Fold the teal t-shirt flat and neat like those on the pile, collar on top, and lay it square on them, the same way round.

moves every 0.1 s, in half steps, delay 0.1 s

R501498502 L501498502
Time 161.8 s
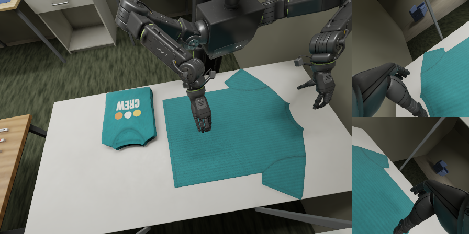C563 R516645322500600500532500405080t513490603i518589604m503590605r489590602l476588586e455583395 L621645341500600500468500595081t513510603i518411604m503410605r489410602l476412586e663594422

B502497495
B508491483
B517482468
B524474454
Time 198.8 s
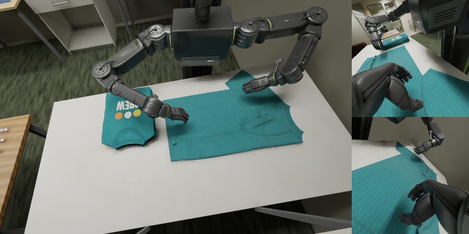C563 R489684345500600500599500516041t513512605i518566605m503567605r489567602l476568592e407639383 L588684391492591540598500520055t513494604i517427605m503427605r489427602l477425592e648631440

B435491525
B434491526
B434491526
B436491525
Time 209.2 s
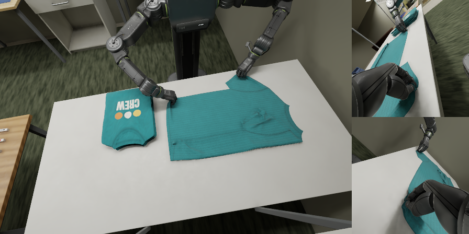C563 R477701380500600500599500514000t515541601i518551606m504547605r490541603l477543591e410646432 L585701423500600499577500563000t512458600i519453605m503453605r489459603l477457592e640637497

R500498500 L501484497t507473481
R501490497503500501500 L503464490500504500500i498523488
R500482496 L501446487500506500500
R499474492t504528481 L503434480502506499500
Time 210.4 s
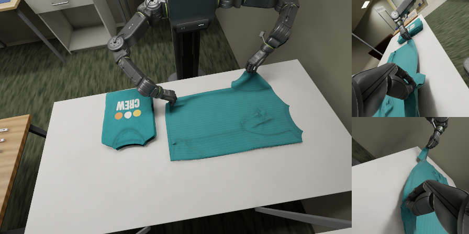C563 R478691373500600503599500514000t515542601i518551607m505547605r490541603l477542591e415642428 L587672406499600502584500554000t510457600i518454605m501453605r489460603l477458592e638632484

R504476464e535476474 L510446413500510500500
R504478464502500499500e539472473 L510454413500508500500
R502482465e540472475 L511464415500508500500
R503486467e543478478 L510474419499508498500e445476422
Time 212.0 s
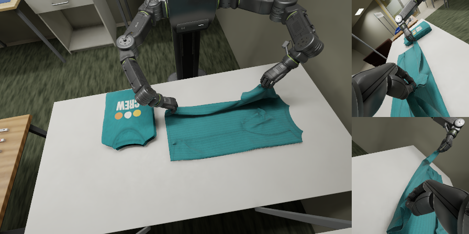C563 R479684358499600505599500515000t515542601i518551607m505547605r490541603l477542591e430634418 L592658371499600503590499543000t510457600i518454605m501453605r489459603l477458592e617621451

hold
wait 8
R500498504 B501500500
R498498507 L498498505 B502500500
R498498507 L498498507 B503500500
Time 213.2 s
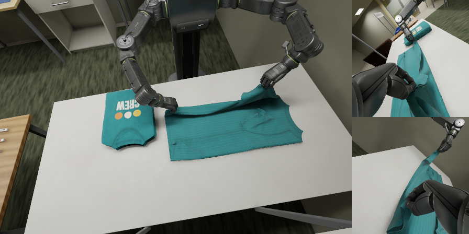C563 R479684358499600505599500515000t515542601i518551607m505547605r490541603l477542591e430634418 L592658371499600503590499543000t510457600i518454605m501453605r489459603l477458592e617621451

R497498510 L498498511 B503500500
R496498512 L497498514 B504501500
R497498516 L496498517 B505501500
R497498516 L497498516 B506501500
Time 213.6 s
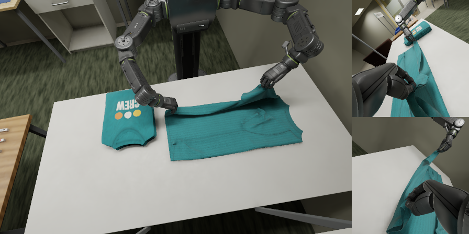C563 R479684358499600505599500514000t515542601i518551607m505547605r490541603l477542591e429634418 L592658371499600503590499543000t510457600i518454605m501453605r489459603l477458592e619621450

R496500517 L496500517 B507500500
R494500519 L494498519 B508500500
R493500522502500499500 L493498522 B508501500
R494498524 L494498524 B509501500
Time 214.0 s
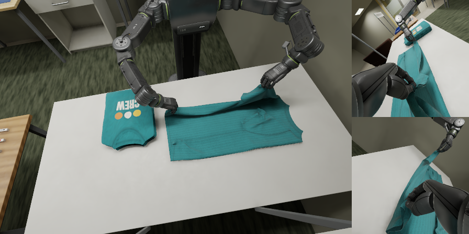C563 R479684358499600505599500515000t515542601i518551607m505547605r490541603l477542591e426634416 L592658370499600503590499543000t510457600i518454605m501453605r489459603l477458592e622621450

R495498527 L495498527 B510501500
R495498527 L495498527 B511501500
R493500528 L493500528 B511501500
R492498529 L492500529 B511501500
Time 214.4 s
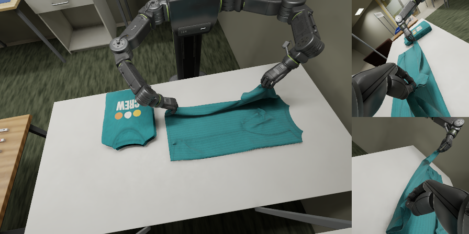C563 R479684358499600506599500515000t515542601i518551607m505547605r490541603l477542591e423634414 L592658370499600503590499543000t510457600i518454605m501453605r489459603l477458592e626621449

R490498531 L490498531 B512501500
R491498533e476492515 L491498533 B513501500
R491500533 L492498535e515498522 B514501500
R492500535 L492500535e515496522 B514501500
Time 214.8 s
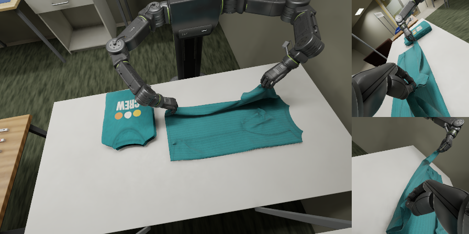C563 R479684358499600506599500514000t515542601i518551607m505547605r490541603l477542591e419633412 L592658370499600503590499543000t510457600i518454605m501453605r489459603l477458592e630622448

R492498537 L492498537e514492527 B515501501
R491498540 L491498538e514498525 B515502500
R491498538 L491498540 B515502500
R491498538 L491498540 B516501500
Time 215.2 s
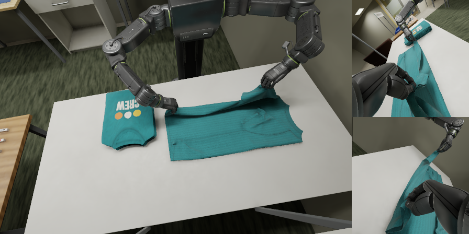C563 R479684358499600506599500514000t515542601i518551607m505547605r490541603l477542591e416632410 L592658370499600503590499543000t510457600i518454605m501453605r489459603l477458592e635621447

R491500540 L492498541 B516501500
R488500541 L489500540 B516501500
R488498543 L488498541 B517502500
R490498542 L488498543 B517502500
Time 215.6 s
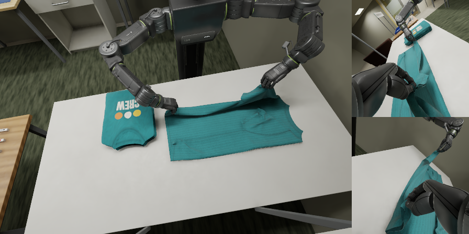C563 R479684357499600506599500515000t515542601i518551607m505547605r490541603l477542591e413632407 L592658370499600503590499543000t510457600i518454605m501453605r489459603l477458592e639622446

R492500541 L490500542 B517502500
R490500542 L491500544 B517501501
R489498545 L491498544 B518501500
R488498543 L488498543 B518501500
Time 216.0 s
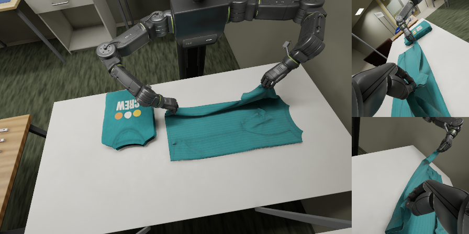C563 R480684357499600506599500515000t515542601i518551607m505547605r490541603l477542591e410632405 L593658370499600503590499543000t510457600i518454605m501453605r489459603l477458592e644623444

R488500543 L488498543 B517502500
R490500542 L490500542 B517502500
R491498544 L491498544 B517502500
R490498542 L490500542 B517501500
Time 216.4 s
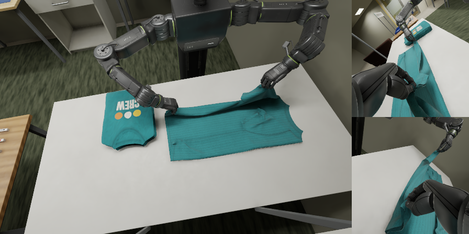C563 R480684357499600506599500515000t515542601i518551607m505547605r490541603l477542591e407633403 L592658370499600503590499543000t510457600i518454605m501453605r489459603l477458592e647624442

R490498542 L490498542 B517501500
R490500542 L489498540e506498528 B517501500
R489500540 L489498540 B516502500
R489498540 L489498540 B516502500
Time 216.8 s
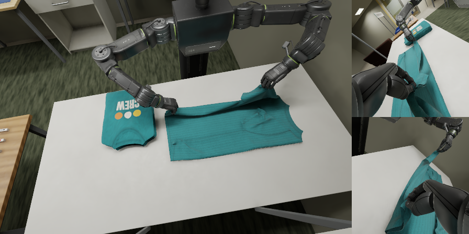C563 R480684357499600506599500515000t515542601i518551607m505547605r490541603l477542591e406633401 L592658370499600503590499543000t510457600i518454605m501453605r489459603l477458592e651624441

R491498540 L492500541 B516501500
R491498540 L491500540 B515501500
R491500538 L491500538502500499500 B515501500
R491500538 L491498538 B515501500
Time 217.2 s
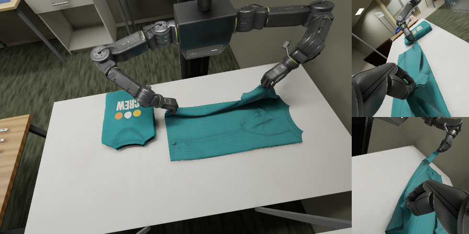C563 R480684357499600506599500515000t515542601i518551607m505547605r490541603l477542591e404633399 L592658370499600503590499543000t510457600i518454605m501453605r489459603l477458592e653625439

R492500535 L492498535 B514501501
R491500533 L493500533 B513502500
R493498533 L493500533 B513502500
R493498533 L493498533 B512501500
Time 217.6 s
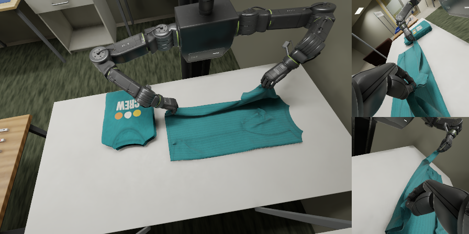C563 R480684357499600506599500515000t515542601i518551607m505547605r490541603l477542591e403633398 L592658370500600504590499543000t510457600i518454605m501453605r489459603l477458592e655626437

R494498530 L492498531 B512501500
R492498529 L492498529 B511501500
R493500526 L493500526 B510501500
R494500524 L495500526 B510500500
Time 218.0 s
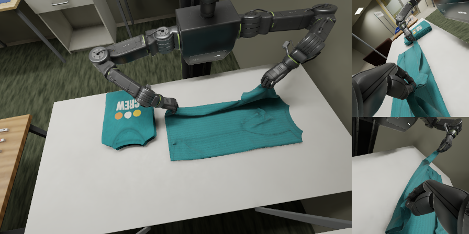C563 R480684357499600506599500515000t515542601i518551607m505547605r490541603l477542591e403633398 L592658370500600504590499544000t510457600i518454605m501453605r489459603l477458592e657627436

R494500524 L495498526 B509500500
R495500521 L495498521 B508501500
R495498521 L494498519 B508501500
R496498518 L496500518 B507501500
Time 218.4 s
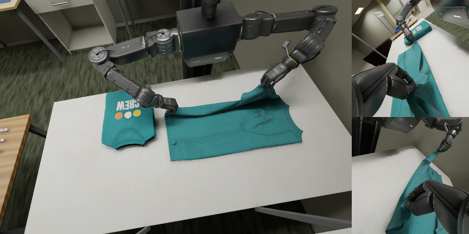C563 R479684358499600506599500515000t515542601i518551607m505547605r490541603l477542591e403632398 L592658370500600504590499543000t510457600i518454605m501453605r489459603l477458592e658628435

R497498514 L497500516 B506501500
R497500514 L497500514 B505500500
R497500514 L497498514 B504500500
R496500512 L497498510 B503500500
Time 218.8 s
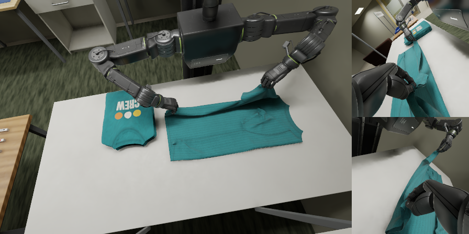C563 R480684358499600506599500515000t515542601i518551607m505547605r490541603l477542591e403632397 L592658370499600504590499544000t510457600i518454605m501453605r489459603l477458592e658629435

L499498509 B502500500
B502500500
R500498504 L500500504
L499500503
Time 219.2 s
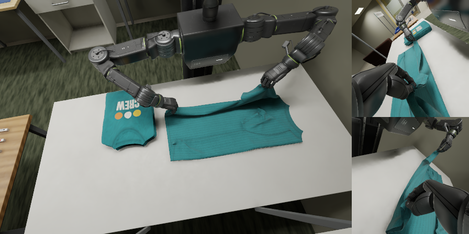C563 R479684358499600506599500515000t515542601i518551607m505547605r490541603l477542591e403632398 L592658371499600504590499543000t510457600i518454605m501453605r489459603l477458592e658629434

hold
hold
hold
hold
hold
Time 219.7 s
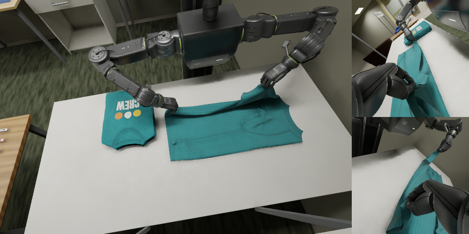C563 R479684358499600506599500515000t515542601i518551607m505547605r490541603l477542591e403632398 L592658371499600504590499543000t510457600i518454605m501453605r489459603l477458592e659629434

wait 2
R498496501502500499500 L500496494501502502500
R497494497504500500500 L499494481503504503500
R496494491509500501500 L501496468505506502500
R501498485511500502500 L504500460508506504500
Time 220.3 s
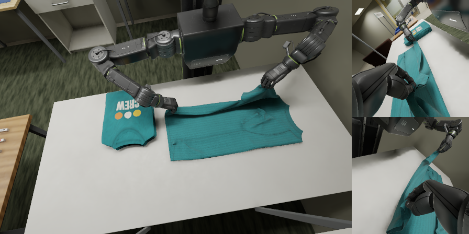C563 R479684358499600507599500515000t515542601i518551607m505547605r490541603l477542591e403632397 L592658369499600504591499542000t510457600i518454605m501453605r489459603l477458592e659628433

R503500480513500501500 L506506453510506503500
R502502478514500503500 L508510448510508503500
R502502476516500503500 L509514443510508503500
R503504473516500503500 L509518439512508504500
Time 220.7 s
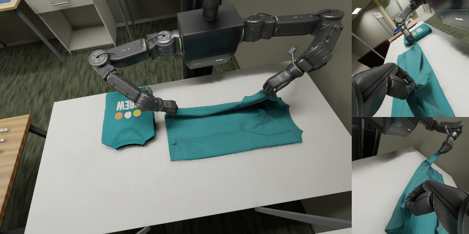C563 R479684354498599515599500515000t515542601i518551607m505547605r490541603l477542591e404633392 L593659361497599511592499539000t510457600i518454605m501453605r489459603l477458592e658626423

R503508473518502502500 L508524437512508504500
R502510471518500504500 L508530437512510504500
R503512473520500503500 L508536437512510504500
R503514473520500503500 L507540440514510503500e478502429
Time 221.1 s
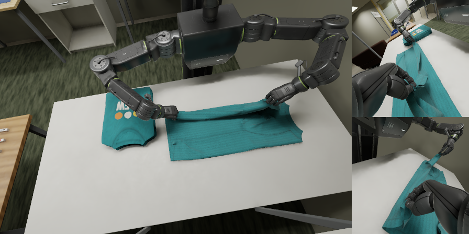C563 R480685350497596526599500514000t515542601i518551607m505547605r490541603l477542591e407634384 L595663350495598519594498533000t510457600i518454605m501453605r489459603l477458592e656626411

R504516475520500503500 L508544441515510505500e473506429
R504516475518500504500 L508548446514510503500e470506430
R503518480518500504500 L507554450512510504500
R504518482518500504500e526508460 L507554455512510504500
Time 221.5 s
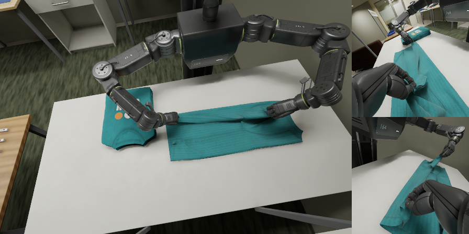C563 R480688345495592538599500514000t515542601i518551607m505547605r490541603l477542591e411635376 L596671339494596529596498527000t510457600i518455605m501453605r489459603l477458592e651627398

R503520484518500504500 L505556462512508504500
R501520485518500504500 L504556466512508504500
R501520487516500503500 L503554473512508504500
R500518489516500503500e523506470 L502552478511508502500e463518452
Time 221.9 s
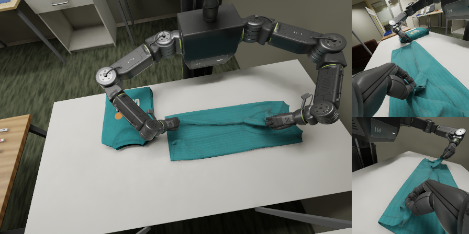C563 R480691342493587549599500514000t515542601i518551607m505547605r490541603l477542591e415637370 L597681332493593537598499521000t510457600i518455605m500453605r489459603l477458592e646631388

R502518493514500503500e525498469 L502548482510508503500e465500453
R500516496513500501500e522490473 L503544484507506502500e464488454
R500514496511500502500e521490475 L502538489507506502500e464486460
R501510497509500501500e518492478 L502530493e470486464
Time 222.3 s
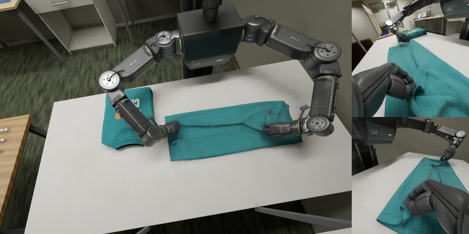C563 R481694340492581557599500515000t515542601i518551607m505547605r490541603l477542591e419637365 L597690328493590544599500516000t510457600i518455605m500453605r489459603l477458592e639632380

R502506499e513492484 L501518497503504501500
Re506498493
hold
hold
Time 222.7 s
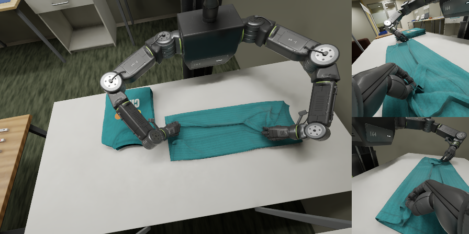C563 R481696340492579561599499514000t515542601i518551607m505547605r490541603l477542591e421636363 L598694327493588546599500514000t510457600i518455605m500453605r489460603l477458592e635630376

hold
hold
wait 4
R500488513496500500500 L498470524497496497500
R500478522491500499500 L498442546492494496500
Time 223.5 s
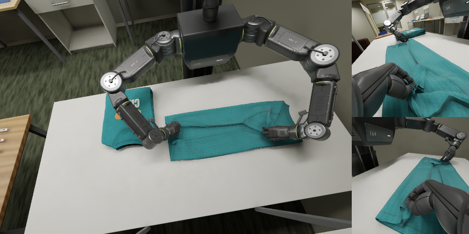C563 R481696340491579561599500515000t515542601i518551607m505547605r490541603l477542591e421636363 L598694327493588546599500514000t510457600i518455605m500453605r489460603l477458592e635630376

R498470529487500499500 L495422562488494496500
R497470531487500499500 L495420566486494497500e553452578
R496472529487500499500 L494426564488494496500e543454576
R495476527487500499500 L494432564488494496500
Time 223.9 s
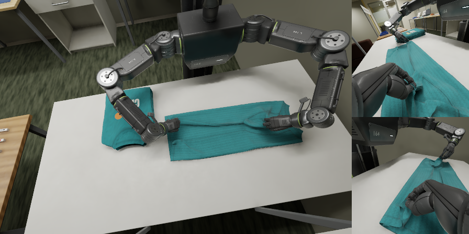C563 R481692344492583555599500514000t515542601i518551607m505547605r490541603l477542591e417634368 L597683336494591540598498518000t510457600i518455605m500453605r489460603l477458592e644623387

R495480527489500498500 L496442563488494496500
R496482529489500498500 L496448563488494496500
R499484530489500498500 L496458563490494497500
R497488531489500498500 L495464566490494497500
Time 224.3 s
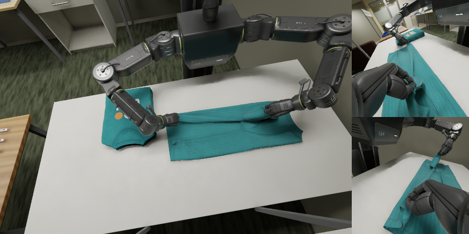C563 R480688348493587548599500514000t515542601i518551607m505547606r490541603l477542591e412632374 L596672346496595532598497522000t510457600i518455605m500453605r489460603l477458592e651618401

R497490531491500499500 L494468570492494496500
R496490534491500499500 L495470572492494496500
R496490534493500498500 L495472572493494498500
R496492534493500498500 L497476572493494498500
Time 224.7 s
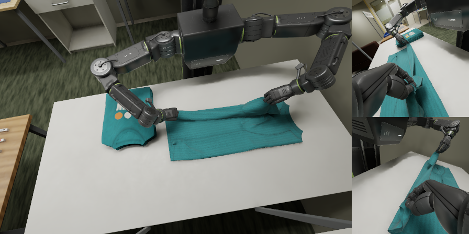C563 R479686353493590543599500514000t515542601i518551607m505547606r490541603l477542591e409632380 L595666358497596526597496526000t510457600i518455605m500453605r489459603l477458592e656619414

R496494529491500499500 L497480565493496498500
R496494525491500499500 L498484556491496499500
R499496520491500499500 L497486544490496497500
R499496513493500498500 L500492530493496498500
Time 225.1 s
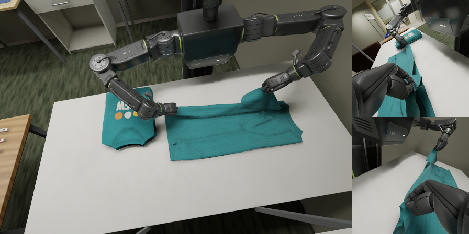C563 R479685358494593538599501514000t515542601i518551607m505547606r490541603l477542591e406632386 L595663369497598521596497529000t510457600i518455605m500453605r489459603l477458592e658625427

R500498504502500499500 L502498510502500499500
R500500496509500501500 L505504492510506505500
R501504487515500501500 L507510474515512505500
R504506482516500503500 L511516460515514507500e494468445
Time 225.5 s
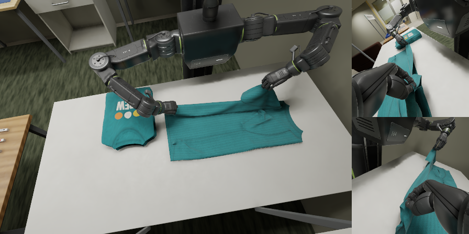C563 R479685359495593537599500514000t515542601i518551607m505547606r490541603l477542591e406632387 L595662372497598520596497529000t510457600i518455605m500453605r489459603l477458592e658626429

R502506478516500503500 L510520453515514505500e490466433
R504506477516500503500 L511522449515512505500e486468428
R504508477516500503500 L511524449515514505500e482474423
R504508477516500503500 L509526450515512507500e480484424
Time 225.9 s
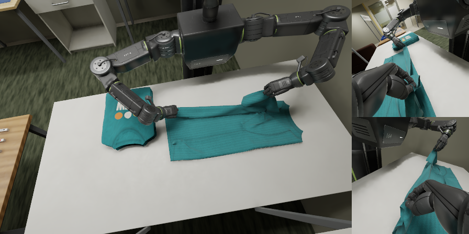C563 R479686356493588547599500514000t515542601i518551607m505547606r490541603l477542591e409632381 L597665364495595530598498521000t510457600i518455605m500453605r489460603l477458592e657621418

R503508480513500501500 L507528455513510506500e478488429
R502508482511500502500e518496468 L506528459510508505500
R501510487510500503500 L506530464508508504500m504513494
R501510487507500502500 L506532464508506504500
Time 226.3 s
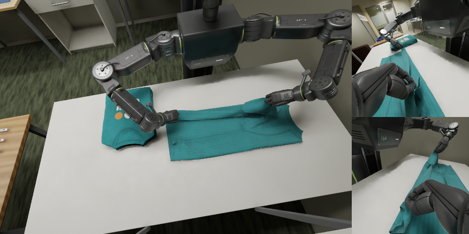C563 R480688352492583555599500514000t515542601i518551607m505547606r490541603l477542591e412633375 L598670356494592539599500514000t510457600i518455605m500453605r489460603l477458592e653618406

R501512487509500501500 L506538464508506504500
R501514485509500501500 L506540464508506504500
R501516485510500503500 L504542466508506504500
R501514487509500501500 L504540471508506504500
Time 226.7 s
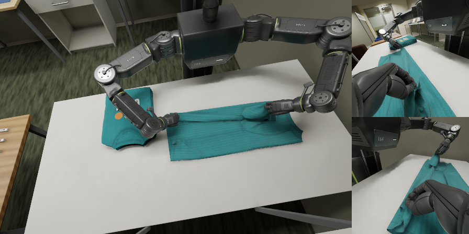C563 R480690349492580559599500514000t515542601i518551607m505547606r490541603l477542591e415633371 L600677349494589545599502510000t510457600i519455605m506452606r489459603l477458592e649620396

L503528480
hold
L500504500
hold
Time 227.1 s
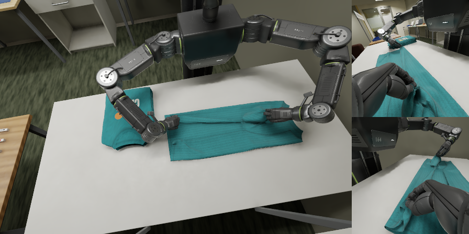C563 R480692347491578563599500514000t515542601i518551607m505547606r490541603l477542591e417634368 L600682345493587548600504507000t511457600i519455605m506451607r489460603l477458592e646623390

hold
R500500500
hold
hold
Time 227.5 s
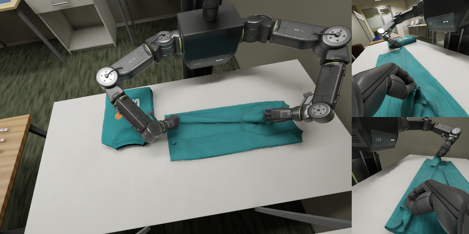C563 R480692347491578562599500514000t515542601i518551607m505547606r490541603l477542591e417634368 L600682345493587548600504507000t510457600i519455605m506451607r489460603l477458592e646623390

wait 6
L501498502501500502500
hold
hold
R499490509496500500500 L497472520497498497500e510482520
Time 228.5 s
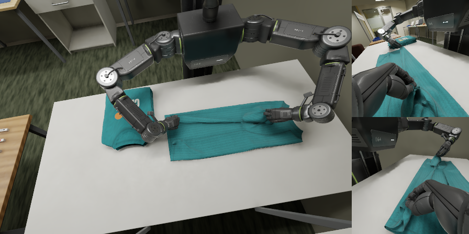C563 R480692347491578562599500514000t515542601i518551607m505547606r490541603l477542591e417634368 L600682345493587548600504507000t510457600i519455605m506451607r489460603l477458592e646623390

R498482518489500500500 L492444537492494496500e521470545
R496474525485500499500 L489426551490492495500
R497474527485498499500 L489426555492492495500
R496476525486498497500 L491432555492492495500
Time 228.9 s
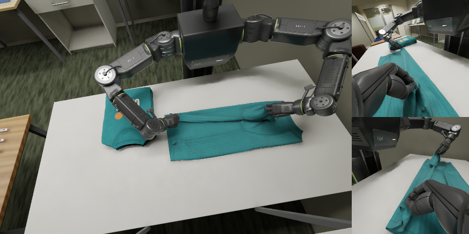C563 R480689349491581558599500514000t515542601i518551607m505547606r490541603l477542591e414633371 L599675349493589545599503510000t510457600i519455605m506451607r489459603l477458592e650619397

R498480522486500497500 L492440552492492495500
R498482522484500497500 L491448550492492496500
R496484525485500499500 L490454553492492496500
R496488525487500499500 L488462554492490496500m498515492
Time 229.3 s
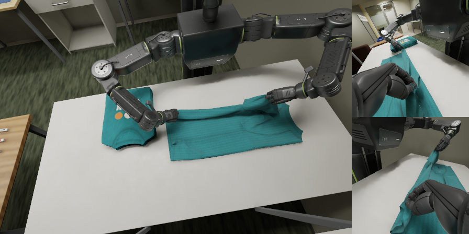C563 R479686353492586550599500514000t515542601i518551607m505547606r490541603l477542591e411632377 L598664358494592539599500515000t510457600i519455605m506451607r489459603l477458592e654617409

R496490525487500499500 L490468553494490496500
R496492525486500497500 L489470551494490496500
R497492527486500497500 L489472551494490496500
R497494527486500497500 L489476551494490496500
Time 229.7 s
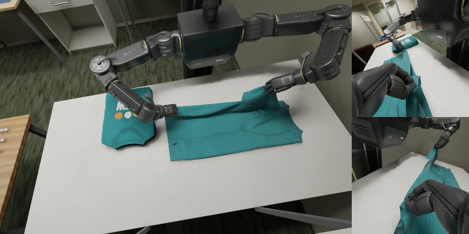C563 R479684357493590542599501514000t515542601i518551607m505547606r490541603l477542591e407632383 L596658367495594534598498521000t510457600i518455605m506451607r489459603l477458592e657619419

R497494527487498499500 L491480550494490496500
R499496526487500499500 L491484550496490495500
R498496524489500498500 L491488550496490495500
R498498522489500498500 L491494550499490496500r500501499
